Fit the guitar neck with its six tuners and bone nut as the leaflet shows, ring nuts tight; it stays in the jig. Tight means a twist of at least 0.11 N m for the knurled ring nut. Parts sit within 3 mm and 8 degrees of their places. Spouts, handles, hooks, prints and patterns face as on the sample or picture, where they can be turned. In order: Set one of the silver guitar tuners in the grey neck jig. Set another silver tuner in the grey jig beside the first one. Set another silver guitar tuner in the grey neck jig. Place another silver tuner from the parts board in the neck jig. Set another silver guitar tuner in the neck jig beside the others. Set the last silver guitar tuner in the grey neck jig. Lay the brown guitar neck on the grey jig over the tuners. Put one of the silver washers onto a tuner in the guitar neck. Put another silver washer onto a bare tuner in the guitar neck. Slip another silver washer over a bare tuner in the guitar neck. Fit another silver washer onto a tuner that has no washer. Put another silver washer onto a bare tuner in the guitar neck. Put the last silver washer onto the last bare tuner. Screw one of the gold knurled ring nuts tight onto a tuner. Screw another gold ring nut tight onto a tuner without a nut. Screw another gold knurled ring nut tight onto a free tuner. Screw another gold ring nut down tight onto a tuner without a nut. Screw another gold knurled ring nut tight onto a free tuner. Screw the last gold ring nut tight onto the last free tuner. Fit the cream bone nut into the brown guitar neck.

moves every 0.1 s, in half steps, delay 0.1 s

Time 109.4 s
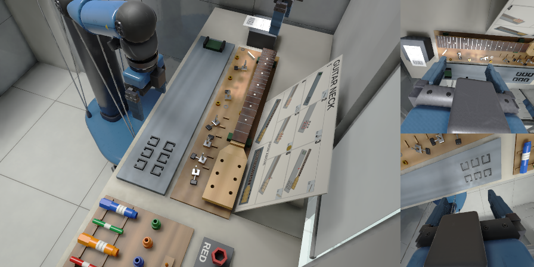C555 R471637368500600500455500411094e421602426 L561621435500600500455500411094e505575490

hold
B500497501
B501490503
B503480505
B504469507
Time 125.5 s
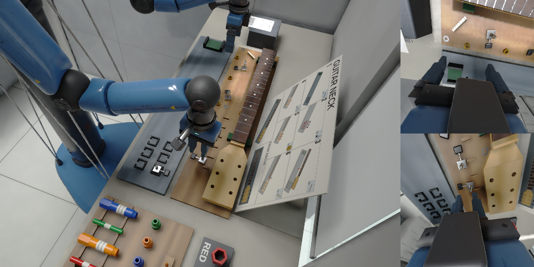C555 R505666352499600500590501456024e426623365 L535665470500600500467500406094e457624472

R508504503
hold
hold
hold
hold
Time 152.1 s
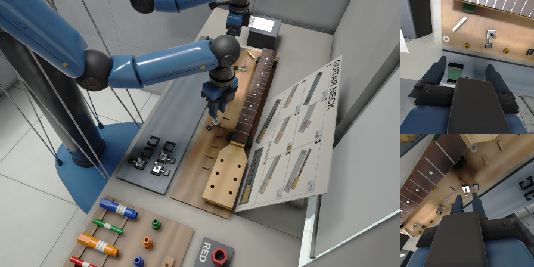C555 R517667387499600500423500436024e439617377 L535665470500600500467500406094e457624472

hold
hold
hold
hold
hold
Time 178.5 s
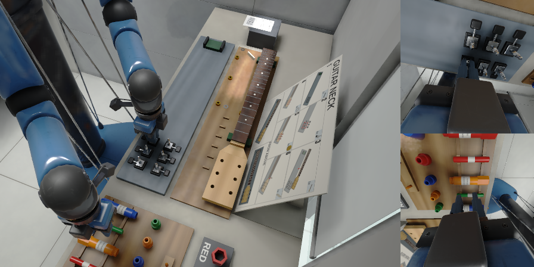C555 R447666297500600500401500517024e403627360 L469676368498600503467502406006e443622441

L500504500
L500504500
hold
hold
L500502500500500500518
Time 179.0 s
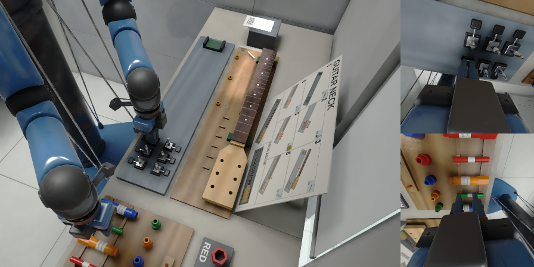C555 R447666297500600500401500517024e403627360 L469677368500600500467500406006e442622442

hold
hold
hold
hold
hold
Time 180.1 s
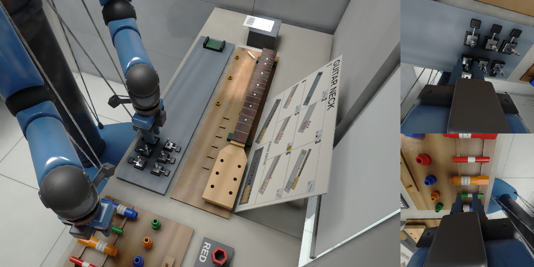C555 R447666297500600500401500517024e403627360 L469671368500600500467500406024e442622442

L500476500
hold
hold
hold
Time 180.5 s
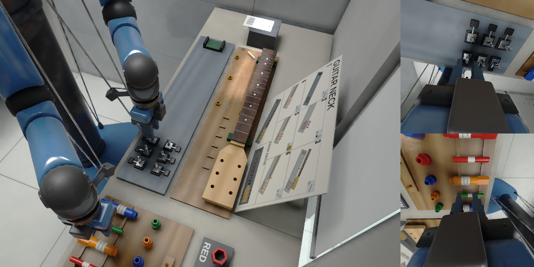C555 R447666297500600500401500517024e403627360 L469667368500600500467500406024e442622442

R511500510499488498537 L512496512500506500540
R528500522499474498500 L528494526500514500540
R548498541500454500500 L550496545500524500540
R567498557500436500500 L569498560500532500540
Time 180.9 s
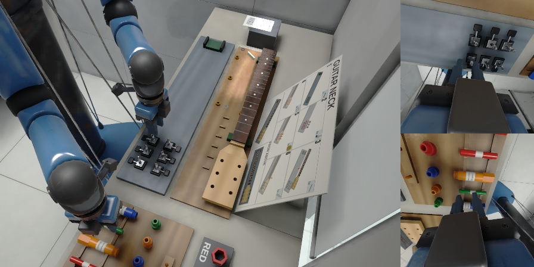C555 R451666300500600500400500503024e403627361 L473666372500600500460500409033e443622443

R580500566500424500500 L580498570500536500532
R586500570500416500500 L584500575500538500500
R589498571500414500500 L586500574500540500500
R589498571502414499500 L584500575502542499500
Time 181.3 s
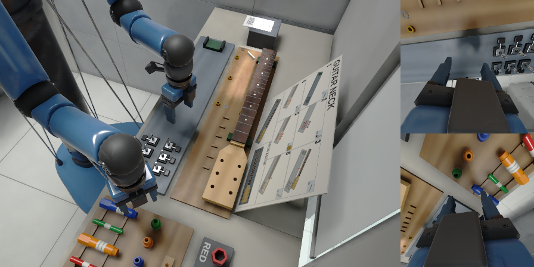C555 R469666315500600500416500446061e406627362 L491666387499600500436499423072e446624450

R588500573502414499500 L585500577501542497500
R588500573502414499500 L587500576499542498500
R590498572500414500500 L587500576500542500500
R589498571499416498500 L587498576502540499500
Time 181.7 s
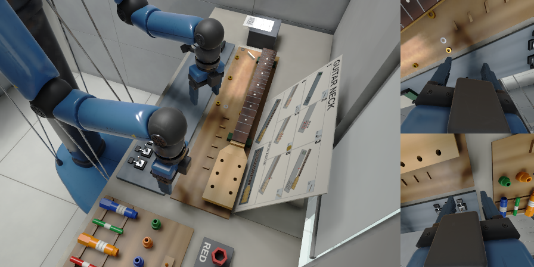C555 R489666331499600500468500405061e416625362 L510666404499600499415499448072e450624455

R587500571502416499500 L587498576502540499500
R587500571502414499500 L589500575501542497500
R589498571502414499500 L589500575501542497500
R587498571502414499500 L587498576502540499500
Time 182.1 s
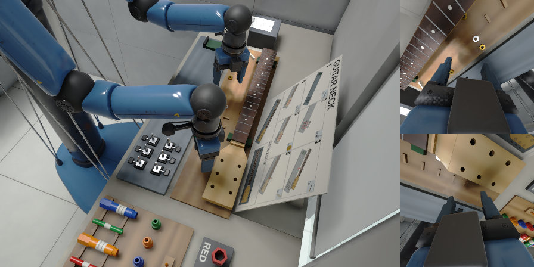C555 R508667347499600500533500405061e430621363 L530666421500600500403500477072e459623457

R587498571501414497500 L587498576502540499500
R586500570499418498500 L587500576499542498500
R576500561500428500500 L587500576499542498500
R558500548502442499500 L585498572502540499500
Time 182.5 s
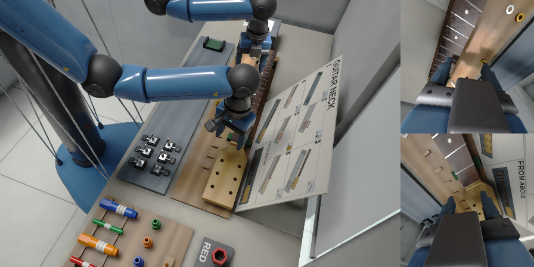C555 R528667363499600499583500444061e446612367 L549667438500600500400500508072e471618460

R535506528501464497500 L575498564502536499500
R515510513499484498500 L560502551501530497500
R504506503 L537506531501518497500
R500500500502498499500 L518508514502508499500
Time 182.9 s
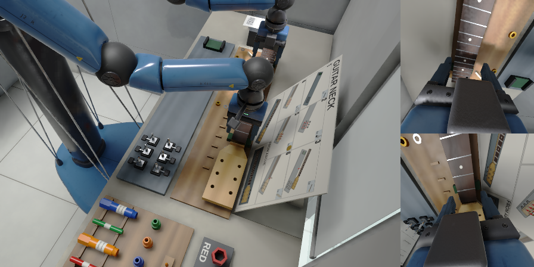C555 R534668369499600499594500465061e455606370 L564667451500600500405500533072e484611464

R499498498502500499500 L504506505
hold
hold
hold
hold
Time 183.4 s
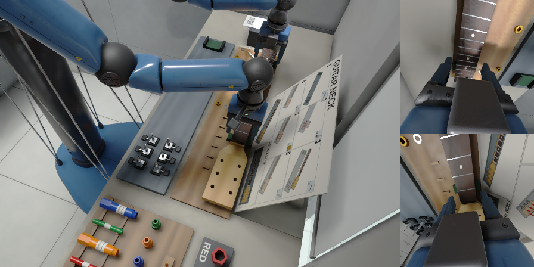C555 R534668369500600500594500465061e455606370 L565668452500600501406500534072e486609464

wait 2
R500510500 L499510498
R500522500 L499522498
R500532500 L500532500
R500536500 L500536500
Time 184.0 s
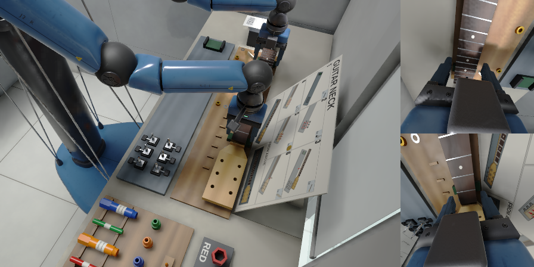C555 R534671369500600500594500465061e455606370 L565671452500600501406500534072e486609464

R498530501 L498530501
R498520501 L498520501
hold
L500500500
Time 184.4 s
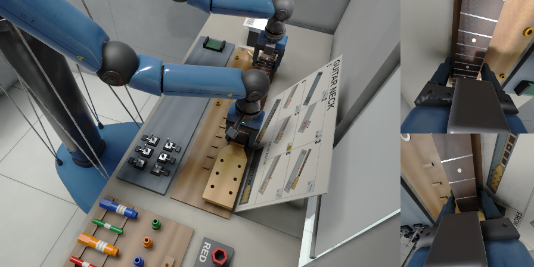C555 R534678369500600500594500465061e456605370 L565678452500600501406500534072e487609464

R500500500
hold
hold
R500498500500498500460 L500500500500500500460
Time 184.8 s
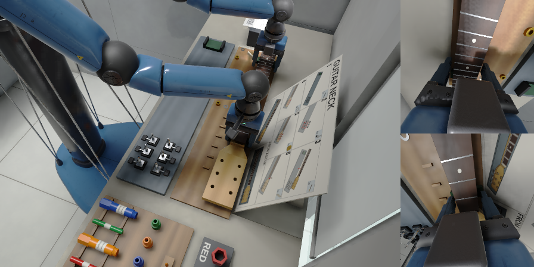C555 R534678369500600500594500465061e456605370 L565678452500600501406500534072e487609464

R499498498500498500460 L500500500500500500460
R499500498500500500460 L500500500500500500460
R498500501 L497500499500500500460
R500498500500500500460 L497498499500500500460
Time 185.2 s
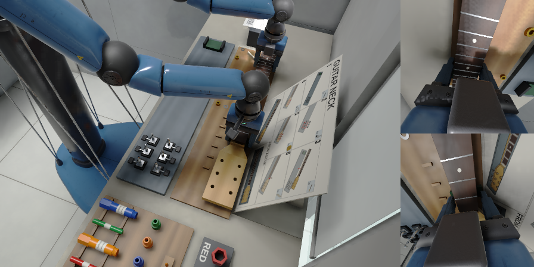C555 R534678368500600500594500466056e456605370 L565678452500600501406500534054e487609464

R500498500500500500460 L500498500500500500490
R500498500500500500490 L500498500500500500490
R500498500500500500490 L500498500500500500490
R500498500500500500490
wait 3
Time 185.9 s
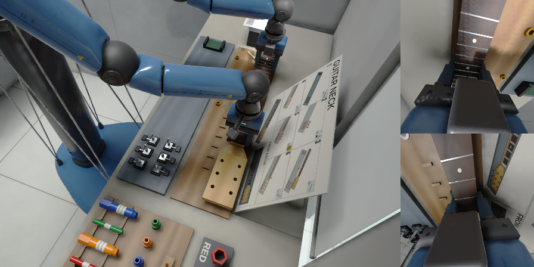C555 R534678368499600500594501466044e456605370 L565678452500600501406500534054e487609464

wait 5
R500490500 L497488499
R498478501 L497476499
R498462501 L497462499
R495452503 L494454501
